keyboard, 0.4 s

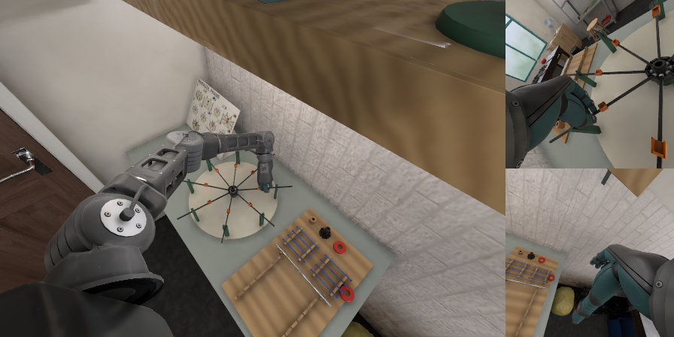R 204 340 -42, 0 100 0, 92 0 40, 96, tips 15 -12 123, 21 106 124, 4 106 125, -13 107 122. L 60 766 509, 22 97 -1, 11 -1 99, 2, tips 15 -38 125, 23 -55 125, 6 -54 126, -11 -43 56. Base. Camera 1640, 0 78 63, 100 0 0

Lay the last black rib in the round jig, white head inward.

L> z46 thumb 0 26 0 index 0 -26 0 middle 0 -26 0 ring 1 3 7
